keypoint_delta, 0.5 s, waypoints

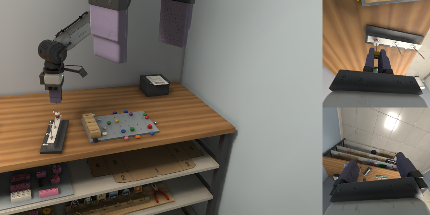R -12 82 342, 0 100 0, -62 0 -78, 94. L -347 487 1032, 0 100 0, 15 0 -99, 13. Base. Camera 610, 3 43 90, 100 -8 0

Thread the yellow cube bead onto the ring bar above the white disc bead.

L500509500498500513502500487
